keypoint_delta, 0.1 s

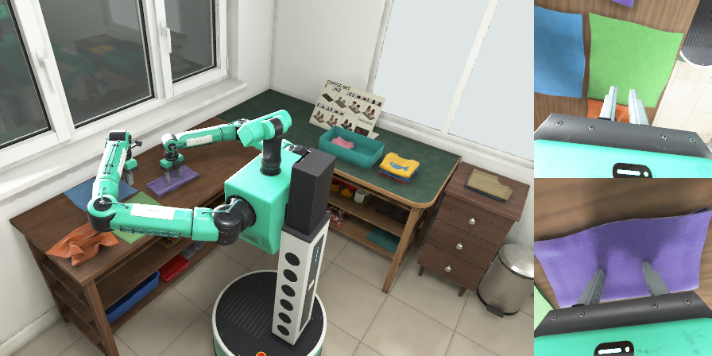R -413 1179 1558, 0 100 0, 67 0 74, 60. L -542 1015 1307, 0 100 1, 79 0 -62, 18. Base. Camera 1963, 3 60 80, 100 -5 0

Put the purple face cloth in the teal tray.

R499502499501501500501501501 B500500500
